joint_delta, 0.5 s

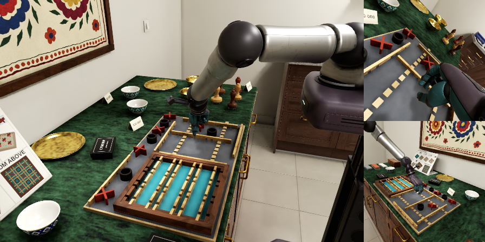R joints -40 85 -51 96 48 21 59, 524 -105 84, 0 0 -100, 20 -98 0, 14, tips 15 32 125, 24 61 125, 6 61 125, -10 40 66, -22 39 59. Torso joints 891. Base. Camera 256 861 643, 28 -84 -46, -95 -32 -1

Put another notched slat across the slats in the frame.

R563549481458511551562501t500500500i500500500m500501500r500500500l500501500 B500500500
